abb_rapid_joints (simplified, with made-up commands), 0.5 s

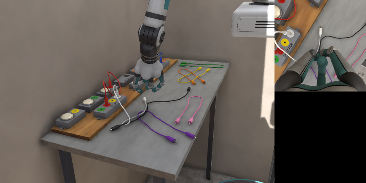R joints -40 48 115 -55 31 -69, 463 199 91, 24 -34 -91, -89 29 -34, 30, tips 0 21 115, -5 5 131, 15 22 147, 15 -16 88, -25 -8 147. Torso joints 884. Base. Camera 78 1074 473, 41 -83 -38, -91 -42 -5
MoveAbsJ [-39.6,48.3,114.9,-54.6,30.7,-68.8], v10, fine, tool0;
g_MoveTo 30.3;
Set_thumb [0.0,20.7,115.0];
Set_index [-5.0,4.6,130.6];
Set_middle [15.3,21.9,146.9];
Set_ring [15.2,-16.0,87.6];
Set_little [-25.5,-8.4,146.9];
Set_torso [883.8];
Set_base [0.0,0.0,0.0];

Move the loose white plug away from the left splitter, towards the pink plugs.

MoveAbsJ [-39.5,49.3,114.0,-54.6,30.7,-69.1], v20, fine, tool0;
g_MoveTo 31.8;
Set_thumb [0.0,24.3,110.6];
Set_index [-15.3,5.2,119.2];
Set_middle [15.2,21.5,147.1];
Set_ring [12.3,-16.6,93.0];
Set_little [-25.4,-8.4,146.9];
